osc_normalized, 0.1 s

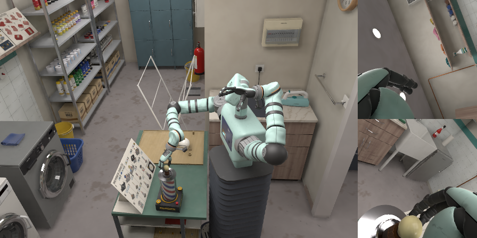R 440 30 1174, 0 -1 -100, 90 45 0, 26, tips 9 20 104, 21 61 105, 4 57 105. L 156 257 1711, 81 55 -21, -58 69 -44, 81, tips 13 10 103, 18 -89 104, 3 -90 105. Base. Camera 511 1226 2340, -11 -81 -57, -98 18 -6

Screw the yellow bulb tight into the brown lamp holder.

[-0.001, 0.002, 0.000, 0.000, 0.000, 0.000, 0.26, 0.000, 0.000, 0.000, 0.000, 0.000, 0.000, 0.000, 0.007, 0.001, 0.000, 0.000, 0.000, 0.000, 0.000, 0.000, -1.00, 0.000, 0.000, 0.000, 0.000, 0.000, 0.000, 0.000, 0.000, 0.000, 0.000, 0.000, 0.000]
